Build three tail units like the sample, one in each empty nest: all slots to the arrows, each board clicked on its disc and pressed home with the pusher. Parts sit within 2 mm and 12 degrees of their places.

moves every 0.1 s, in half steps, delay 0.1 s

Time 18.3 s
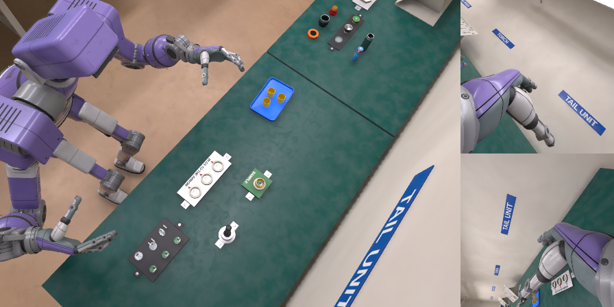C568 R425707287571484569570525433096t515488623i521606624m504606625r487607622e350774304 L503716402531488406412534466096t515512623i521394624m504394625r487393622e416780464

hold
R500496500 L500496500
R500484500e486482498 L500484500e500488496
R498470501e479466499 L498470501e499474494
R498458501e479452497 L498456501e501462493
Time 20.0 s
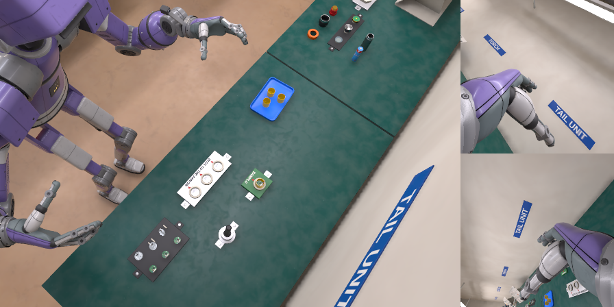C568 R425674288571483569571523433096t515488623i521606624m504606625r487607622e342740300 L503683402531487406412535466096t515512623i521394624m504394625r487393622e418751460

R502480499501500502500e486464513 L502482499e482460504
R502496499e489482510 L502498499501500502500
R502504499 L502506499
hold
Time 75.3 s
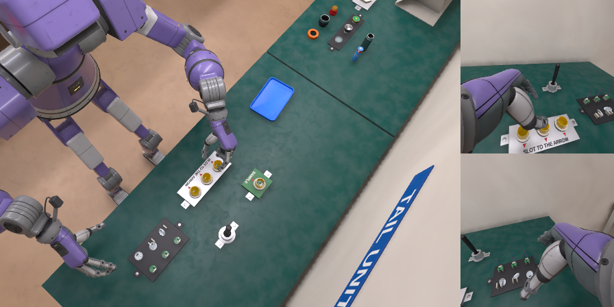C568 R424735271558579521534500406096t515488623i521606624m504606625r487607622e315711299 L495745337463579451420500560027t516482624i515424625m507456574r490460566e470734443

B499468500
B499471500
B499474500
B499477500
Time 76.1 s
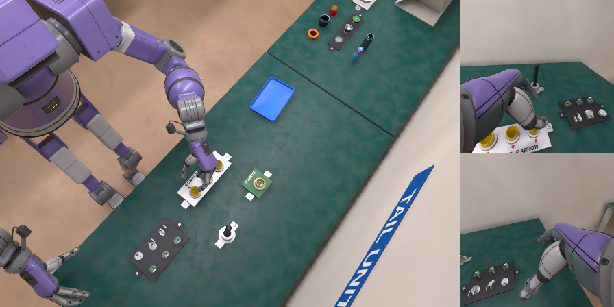C568 R412735256558579521534500406096t515488623i521606624m504606625r487607622e302711284 L482745322463579451420500560027t516482624i515424625m507456574r490460566e458734428

hold
hold
hold
Lt501500500i500499500
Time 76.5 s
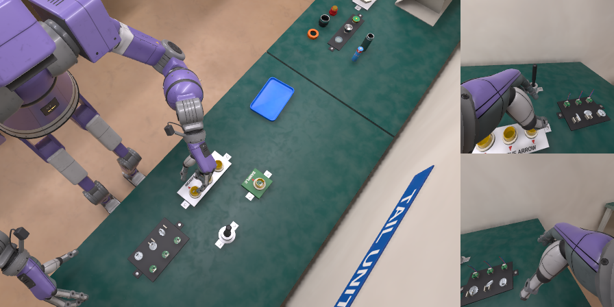C568 R411735256558579520534500406096t515488623i521606624m504606625r487607622e302711283 L482745322463579451420500560027t515482624i515424625m507456574r490460566e457734427

Lt516495501i500488500m499500506r500500502
Lt541473493i502468496m498490532r500501516
Lt552451477i508446482m497447551r497475547
Lt536436461i508451477m498403529r493424547
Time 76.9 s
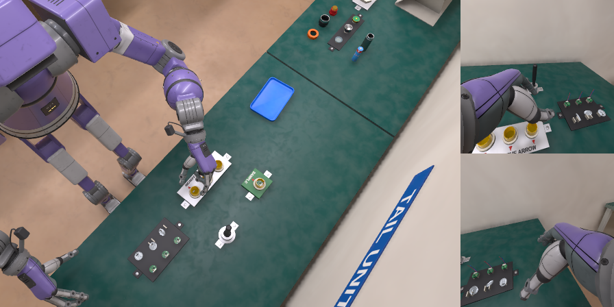C568 R411735256558579520534500406096t515488623i521606624m504606625r487607622e302711283 L482745322463579451420500560030t564449612i519380616m504428621r489452601e457734427

Lt501436454i509468479m500403494r493402518
Lt487458469i506485486r496424488
Lt492484486i503496496m501489492
Lt498501501i497510510m500508506
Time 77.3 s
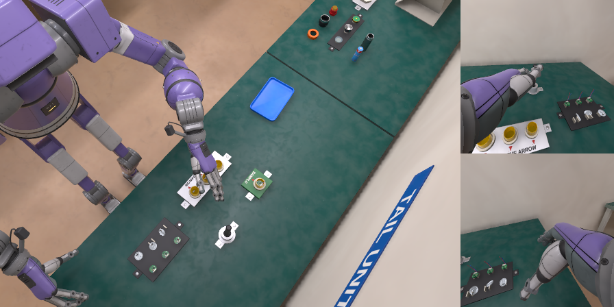C568 R411735256558579520534500406096t515488623i521606624m504606625r487607622e302711283 L482745322463579451420500560028t561399574i526359600m504353608r483361603e457734427

Lt499515511i491540526m499545520r501519511
Lt488528514i491572527m500586500r504569513
Lt475539509i496578513m502590464r506595480
Lt466541496i499551501m503557454r506573453
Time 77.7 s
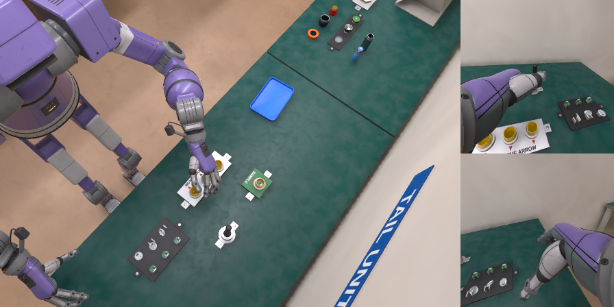C568 R411735256558579520534500406096t515488623i521606624m504606625r487607622e302711283 L482745322463579451420500560000t543431589i517437628m505450597r488446603e457734427

Lt474531492r503531453
Lt486516494i499504499
Lt495506497i500503499m500501494r500500492
Lt497503499i500505499m500500495
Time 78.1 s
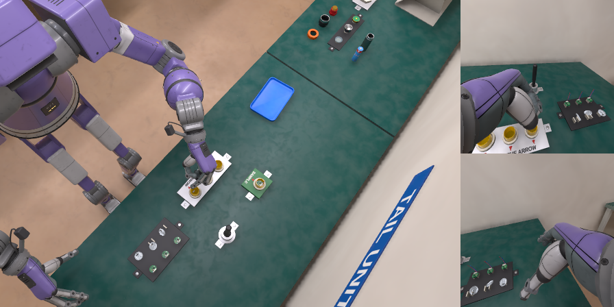C568 R411735256558579520534500406096t515488623i521606624m504606625r487607622e302711283 L482745322463579451420500560000t523454581i517448625m506457577r490460567e457734427

Ri499500500m500493500r500499500
Ri497500500m500467494r500480501 Li501504499
Ri495500500m501444473r501448487 Li500502500
Ri495500500m502449457r502437457
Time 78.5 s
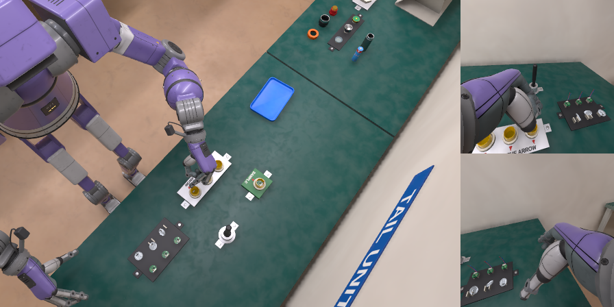C568 R411735256558579520534500406086t515488623i518605624m505572618r488582621e302711283 L482745322463579451420500560000t521456581i517452624m506457575r490460566e457734427

Rm501472460r502458447
Rm501492478r502486461
Rm501497492r501498486
Rm500500495r500500494
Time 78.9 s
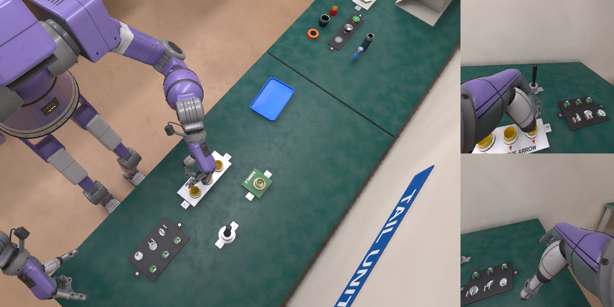C568 R411735256558579520534500406071t515488623i515605624m506543578r490539569e302711283 L482745322463579451420500560000t521456581i517453624m506457575r490460566e457734427

Rm500500496r500500497
Rt500502501i500494502 L499500499
R517510498500490500500t500507502i500487502 L488504490497496497500
R537524496501478499500t500512501i500484501 L474508475493490496500
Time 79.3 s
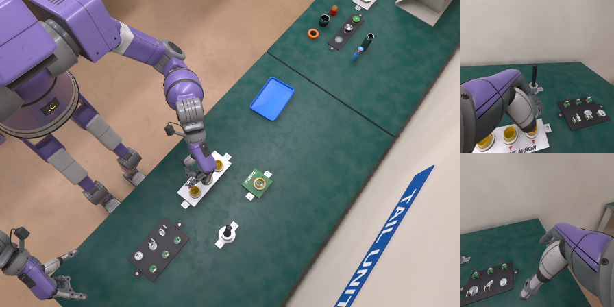C568 R414736256557579523538500408063t515492624i515596626m506543574r490540566e302711282 L480745320465579449419502558000t521456581i517453624m506457575r490460566e457734427

R561540492501464499500t500513501i500488500 L455512457490484493500
R577552488501454499500t500510500i500491500 L441514443488478490500
R587558484500448497500i500489500e584516452 L433516437485474487500
R591560483502446496500t500503498i500489500e603544467 L429518433483474485500
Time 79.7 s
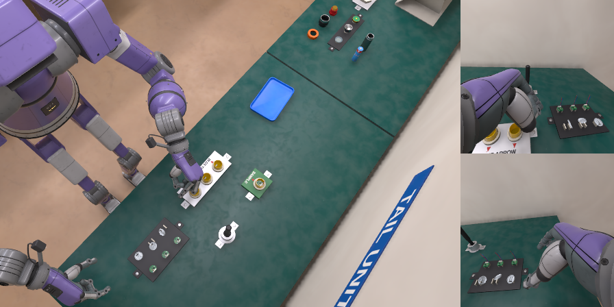C568 R426746255549578539562501421045t515504625i515583626m506543574r490540566e314710272 L470748310477576439412511547000t521456581i517453624m506457575r490460566e443745418

R594562489503446497500t500508499i500490499e618558480 L430518437486474485500
R588558494503448497500t500511500i500495500 L438516443489476485500e414528449
R578552507500458497500t500512500 L449512452491482487500e450514464
R559544516500474497500t500503500i500497500 L466506466493488490500e481504480
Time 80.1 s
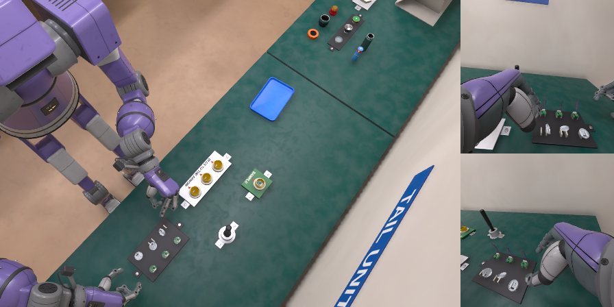C568 R445759255532576556587501450028t515516624i515575626m506543574r490540566e339721269 L457751296496571430408524530000t521456581i517453624m506457575r490460566e425751408

R542540521499488499500t501519497i502478495m500500498r500501498 L482502484e496500490
R532538525t500501500i500499500m500501500r500501500 L493502496499498499500e500500497
R525536526t500501501m500500501 Le501500501
R522530523i499512502m500500501r500500501
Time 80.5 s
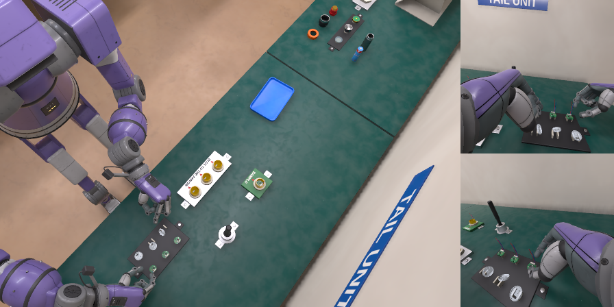C568 R451766259530576557588500453021t515521624i516569625m506544574r490541566e347725272 L456751295499571429407526528000t521456581i517453624m506457575r490460566e424751406

R514518515t500499500
L500500500
hold
hold
hold
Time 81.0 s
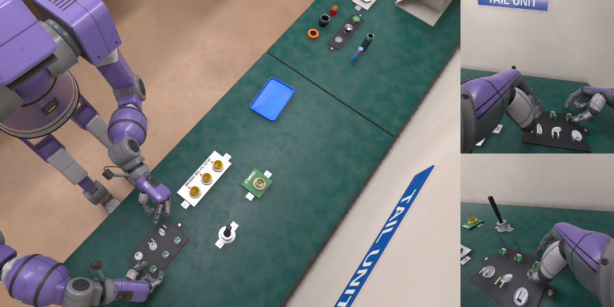C568 R453768261530576557588500453024t515520624i515574625m506543574r490541566e348726273 L456751295499571429407526528000t521456581i517453624m506457575r490460566e424751406

R497514500t500505500i500496500
R496524498i500495500
R497520500t500501500i500499500
R500506500t501514497i501486497m500500499r500500498
Rt500501500i500498500m500500501r500499500
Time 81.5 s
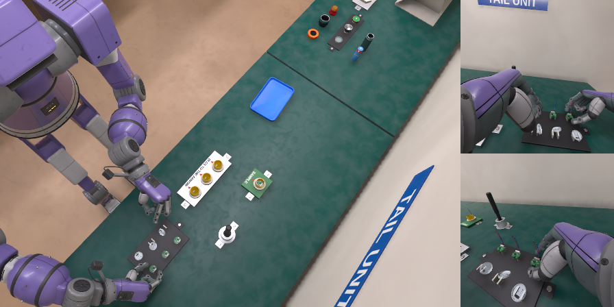C568 R452772261531576557588500453016t515525624i516569625m506543574r490541566e348728274 L456751295499571429407526528000t521456581i517453624m506457575r490460566e424751406

Rt501510498i501489498m500500499r500500499
Rt499494501i499505501m500500501r500500501
Rt499498501i499501501
R500500500t499498501i499501501
